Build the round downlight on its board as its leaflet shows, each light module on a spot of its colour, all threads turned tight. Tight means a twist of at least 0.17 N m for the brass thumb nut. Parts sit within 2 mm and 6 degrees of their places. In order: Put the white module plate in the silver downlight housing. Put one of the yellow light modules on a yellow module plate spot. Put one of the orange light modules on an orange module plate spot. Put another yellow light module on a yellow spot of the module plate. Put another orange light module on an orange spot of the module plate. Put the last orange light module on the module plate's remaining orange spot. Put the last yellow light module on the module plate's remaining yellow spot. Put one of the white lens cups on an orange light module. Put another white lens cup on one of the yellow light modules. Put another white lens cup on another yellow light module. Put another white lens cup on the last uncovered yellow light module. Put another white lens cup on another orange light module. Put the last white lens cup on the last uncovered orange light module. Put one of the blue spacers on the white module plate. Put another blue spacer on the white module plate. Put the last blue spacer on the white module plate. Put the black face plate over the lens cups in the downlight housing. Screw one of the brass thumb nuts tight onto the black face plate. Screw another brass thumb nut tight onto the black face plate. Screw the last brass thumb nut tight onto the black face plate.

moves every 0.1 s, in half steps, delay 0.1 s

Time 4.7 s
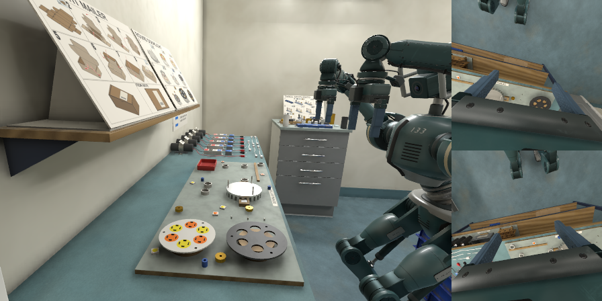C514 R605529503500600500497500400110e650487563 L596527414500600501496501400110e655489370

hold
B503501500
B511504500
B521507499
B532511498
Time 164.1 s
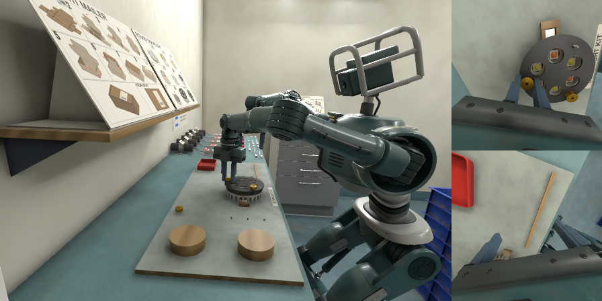C514 R531569519500600499589501545110e586510571 L505583457500600500586500448024e536517389

L498502499500600500500
L497502497499600502500
L497502497499600502500
L497502497498600499500
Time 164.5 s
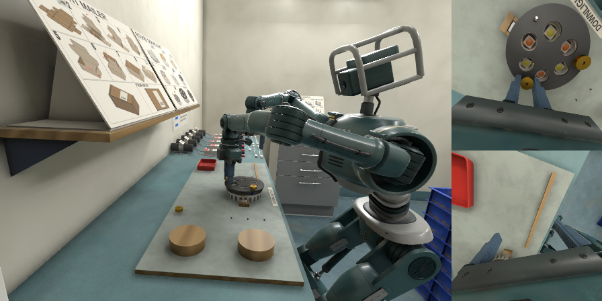C514 R531569519500600500589500545110e586510571 L505583456500600500527501404024e535520388

L497502500498602499500
L497500500500600500500
L497500500500600500500e498508499
L498498499500594500500
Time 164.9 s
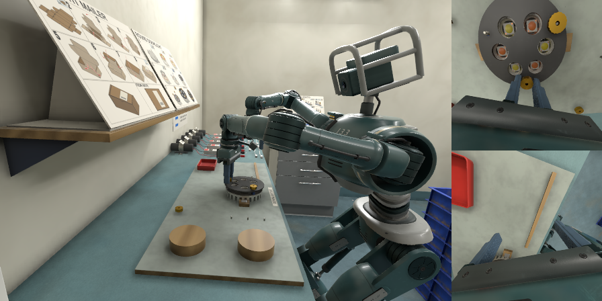C514 R531569519500600500589500545110e586510571 L505583456500600500453500412024e534524387

L498498499500558500500
L498498499500520500500
hold
hold
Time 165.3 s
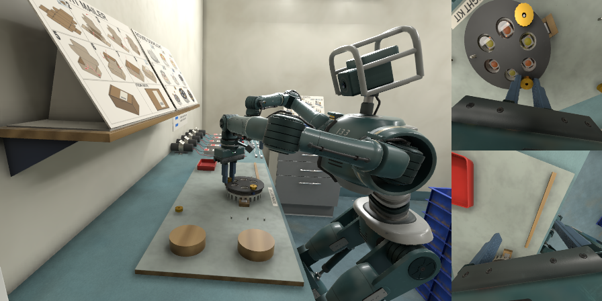C514 R531569519500600499589500545110e586510571 L505583456500600500425500434024e534525387

L498498499499500502510
L498498499499500502507
hold
hold
L502500501
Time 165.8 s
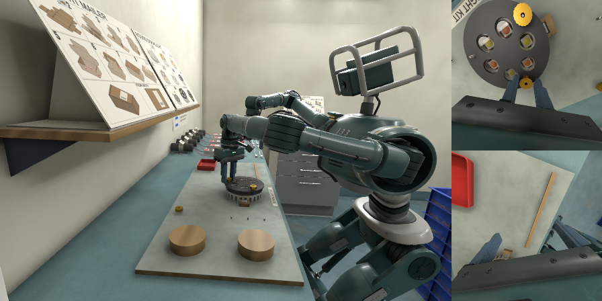C514 R531569519500600500589500545110e586510571 L505583456500600500425499434031e534525387

hold
L502500501500476500500
L500498500502434501500
L500498500502404501500e504484501
L500500500501394498500
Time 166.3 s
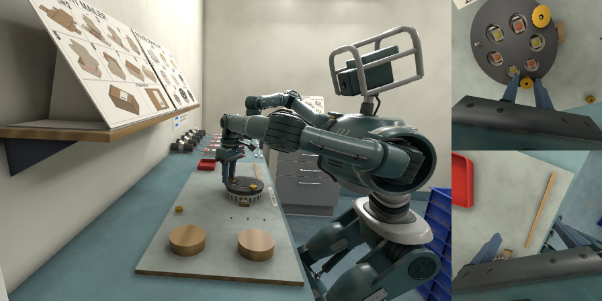C514 R531569519500600500589500545110e586510571 L505583456499600500450499413031e534524387

L500500500500392500500
L500500500502394501500
L500500500502394501500e504482501
L500500500502394501500
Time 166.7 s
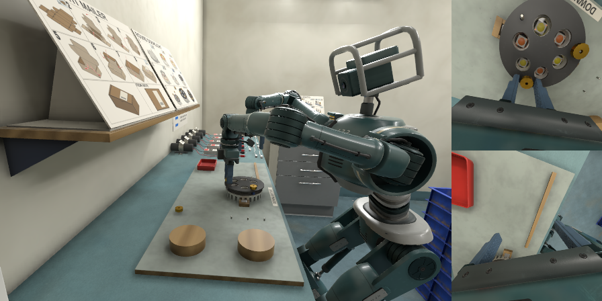C514 R531569519500600499589500545110e586510571 L505583456500600500527500404031e535521388

L500500500500394500500
L502502501500394500500
L500500500500392500500e508480507
L500498500502394501500
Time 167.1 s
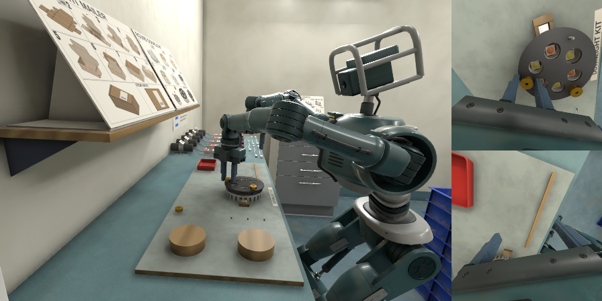C514 R531569519500600500589500545110e586510571 L505583456500600500588500453031e536518389

L500498500502394501500
L500500500502394501500
L500500500500394500500e508480509
L500500500500394500500
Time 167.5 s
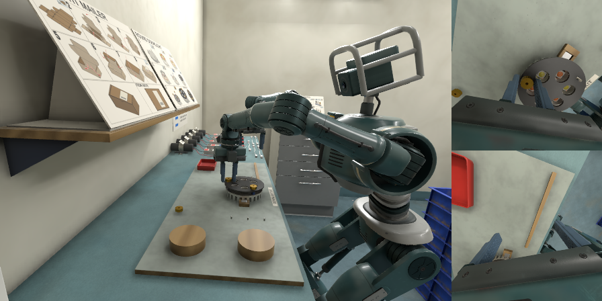C514 R531569519500600500589500545110e586510571 L505583456500600500595500530031e538514390

L500500500502394501500
L500500500502394501500
L500500500500394500500e512474516
L500498500500394500500
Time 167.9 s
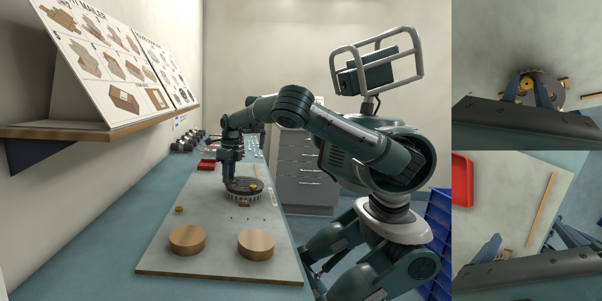C514 R531569519500600500589500545110e586510571 L505583456500600500545500590031e539509392

L500498500500394500500
L500500500500394500500
L500500500500394500500
L500500500502394501500
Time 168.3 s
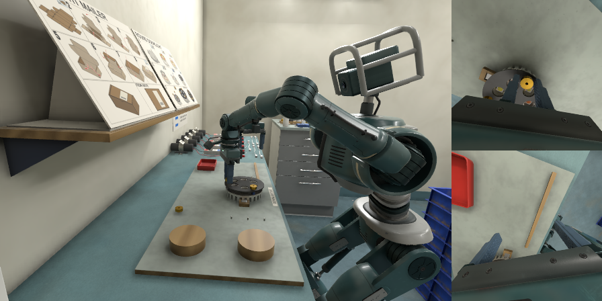C514 R531569519500600500589500545110e586510571 L505583456500600500457500590031e543503396

L500500500500394503500e508488509
L500500500500394500500e502498501
L500500500500394500500e502498504
L500500500500394500500
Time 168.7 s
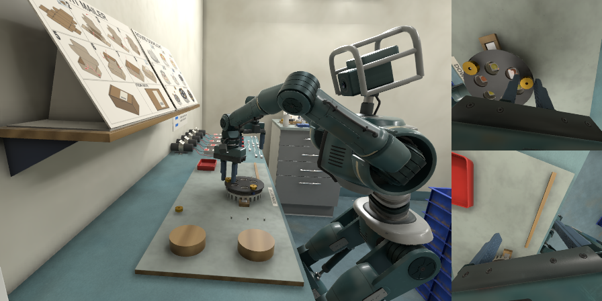C514 R531569519500600500589500545110e586510571 L505583456500600500409500541031e544502397

L500500500500442500484
L500500500500528500500
L500500500500588500500
L500500500500606500500
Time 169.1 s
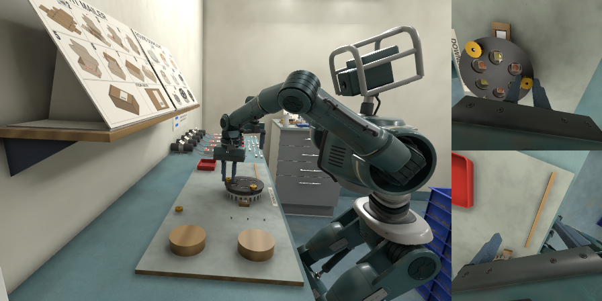C514 R531569519500600500589500545110e586510571 L505583456500600500404500527024e544501398

L500500500498610499500
L500500500498608499500
L500500500500608500500
L500500500500608500500
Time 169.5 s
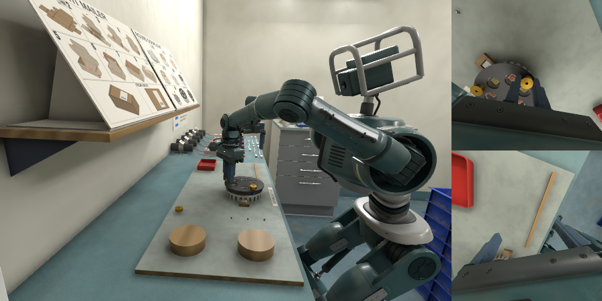C514 R531569519500600499589500545110e586510571 L505583456499600500464500593024e540507393

L500500500498608499500
L500500500498608499500
L500500500498608499500e492516493
L500500500498608499500
